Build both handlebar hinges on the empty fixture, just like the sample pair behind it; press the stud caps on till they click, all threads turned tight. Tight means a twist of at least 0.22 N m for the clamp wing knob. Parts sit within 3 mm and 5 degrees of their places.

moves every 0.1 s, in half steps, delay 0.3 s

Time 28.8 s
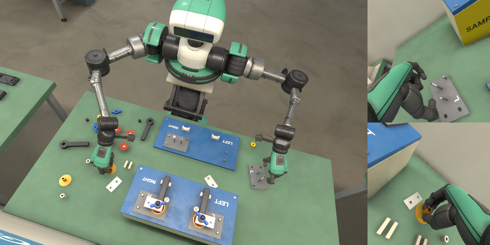C558 R440725333499600500480499402004t516537624i524557625m506555625r490541557l478541551e412676436 L609725329499600500502500600032t516485608i516421608m506456574r490459566l478461559e648682429

R612476557502468499500r500501499
R612476557502468499500
R612474557502470499500
R612474557502470499500e518484479
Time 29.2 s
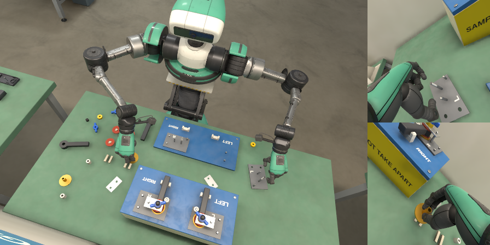C558 R464720345500600499502500400004t516537624i524557625m506555625r490542556l478541551e411674438 L609725329500600500502500600032t516485608i516421608m506456574r490459566l478461559e648682429

R612476557502468499500e523478475
R612478557500468500500e526482472
R612478557500470500500
R607484555502472499500
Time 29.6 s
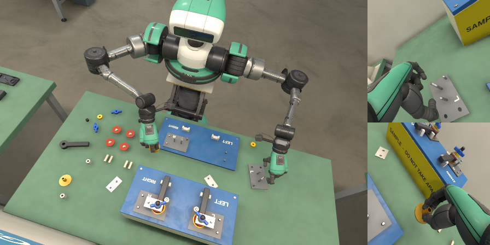C558 R487715356500600500524500403004t516537624i524557625m506555625r490543556l478541551e415671434 L609725329500600500502500600032t516485608i516421608m506456574r490459566l478461559e648682429

R591500546501474497500
R570514536499478498500
R538522523500488500500
R513518508
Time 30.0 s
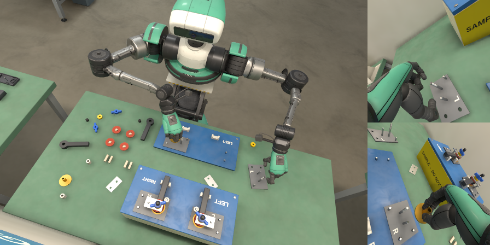C558 R509712367500600500544500410004t516537624i524557625m506555625r490543556l478541551e422669427 L609725329500600500502500600032t516485608i516421608m506456574r490459566l478461559e648682429

R501510502
R500504500
hold
hold
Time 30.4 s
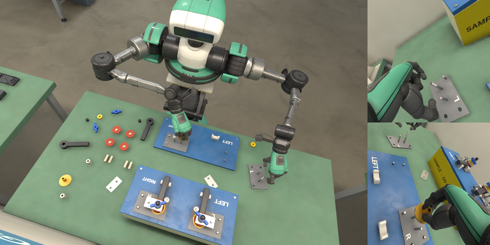C558 R514716370499600500548500412004t516537624i524557625m506555625r490543556l478541551e424670424 L609725329500600500502500600032t516485608i516421608m506456574r490459566l478461559e648682429

R498498501499498498500
R494500500494498496500
R491504499489500493500
R494506500490502495500
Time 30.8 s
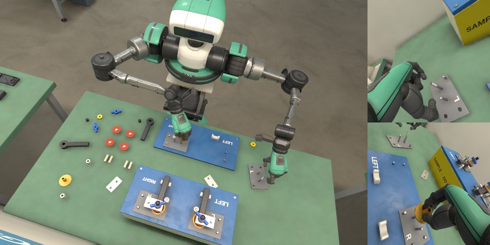C558 R514716370500600500549500413004t516537624i524557625m506555625r490543556l478541551e423671425 L609725329499600500502500600032t516485608i516421608m506456574r490459566l478461559e648682429

R498506501
R500506500
R500506500
R501504502
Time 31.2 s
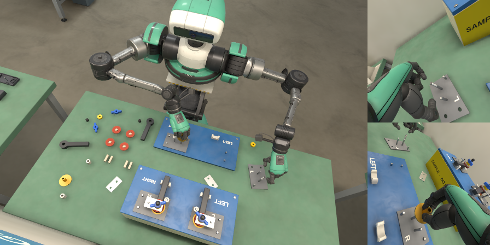C558 R513718369503600494548493413004t516537624i524557625m506555625r490543556l478541551e421672427 L609725329500600500502500600032t516485608i516421608m506456574r490459566l478461559e648682429

R501504502
R500506500
R500506500i498493498
hold
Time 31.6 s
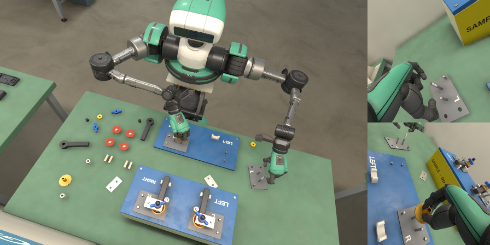C558 R513719369503600494548493413004t516537624i524557625m506555625r490543556l478541551e421673427 L609725329499600500502500600032t516485608i516421608m506456574r490459566l478461559e648682429

hold
hold
R500510500
R500524500
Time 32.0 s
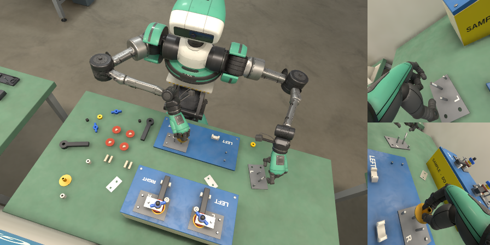C558 R513720369503600494548493413004t516537624i524557626m506555625r490543556l478541551e421674427 L609725329499600500502500600032t516485608i516421608m506456574r490459566l478461559e648682429

R500538500
R498546501
R500546500
R501544502
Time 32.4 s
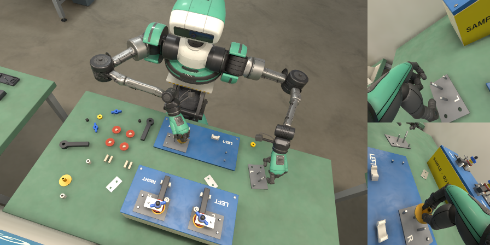C558 R513724369503600494548494413004t516537624i524557626m506555625r490543556l478541551e421676427 L609725329499600500502500600032t516485608i516421608m506456574r490459566l478461559e648682429

R501536502
R500528500
R500514500
hold
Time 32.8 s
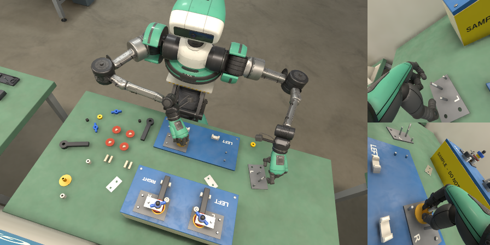C558 R513734369503600494548494413004t516537624i524557626m506555625r490543556l478541551e421680427 L609725329500600500502500600032t516485608i516421608m506456574r490459566l478461559e648682429

hold
Rt501508498i499495498m500496499
R500496500t500503499i500498499m500499499
R500494500t500499500i500501500m500501500
R500490500t500499500i500501500
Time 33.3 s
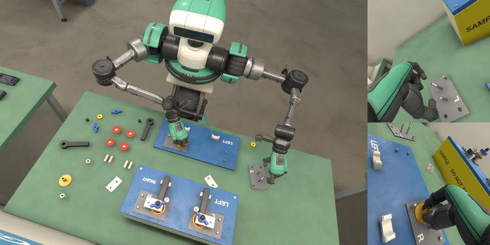C558 R513736369503600494548493413004t516537624i524557626m506555625r490543556l478541551e421681426 L609725329499600500502500600032t516485608i516421608m506456574r490459566l478461559e648682429

R500480500t500499500i499502500m500502500
R498464501t500498500i500503500m500502500
R499446503t500495500i500506500m500507500r500499501l500499501
R492434501500502500500t500489500i500510500m500512500r500497503l501498503
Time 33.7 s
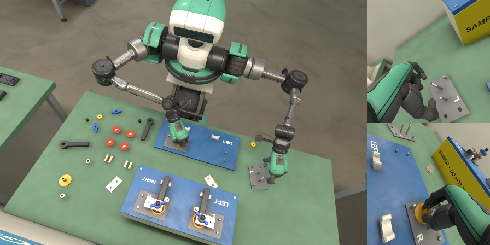C558 R513734369503600494548493413008t515534624i524558626m506556626r490543556l478541551e421680426 L609725329500600500502500600032t516485608i516421608m506456574r490459566l478461559e648682429

R453442500503520501500t500485500i500514500m500516500r500498506l501498505
R408460497503542501500t500483500i500516500m500517500r500499504e461472544
R380482497503552501500t500482500i500517500m500517500r500500503
R372500497502554499500t500484500i500515500m500515500r500500502l500500502
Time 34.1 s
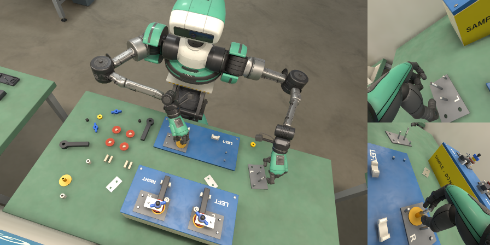C558 R512723369503600494547493412025t515526625i524567626m506566626r490540558l479540553e419675429 L609725329499600500502500600032t516485608i516421608m506456574r490459566l478461559e648682429

R367512497504554501500t500491500r500500502
R366514495504556501500m500505499r500500502l500500502
R368514494503556501500r500500502l500500502
R369514496503554501500r500500502
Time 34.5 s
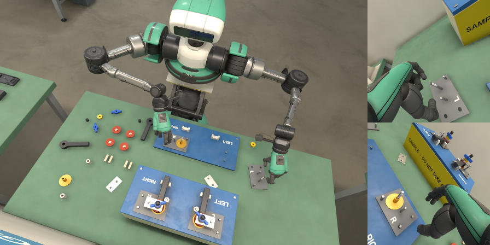C558 R487720369501600495512495401067t515505625i524588626m506587626r490540563l479539557e409674442 L609725329499600500502500600032t516485608i516421608m506456574r490459566l478461559e648682429

R367514497503554501500r500500502
R367514497504556499500e482500545
R368516494504554499500
R373520495502552499500
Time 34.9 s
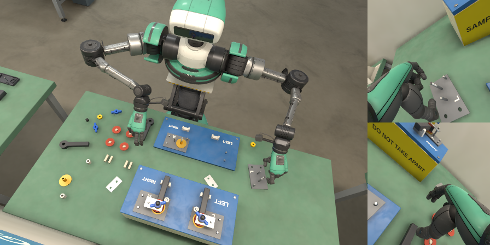C558 R460723369500600497473497404072t515504625i524590626m506590625r490540565l478539559e403675454 L609725329499600500502500600032t516485608i516421608m506456574r490459566l478461559e648682429

R392530496503548501500
R421538499502538499500
R457536499500522500500
R485524499
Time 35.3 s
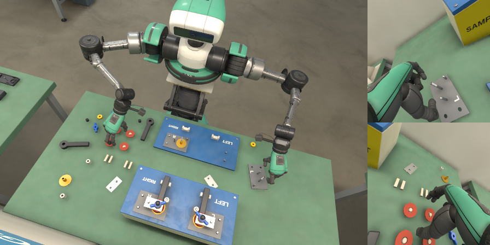C558 R433727368500600499439500421072t515504625i524590626m506590625r490540566l478539559e401676461 L609725329499600500502500600032t516485608i516421608m506456574r490459566l478461559e648682429

R500512500501502502500
hold
hold
hold
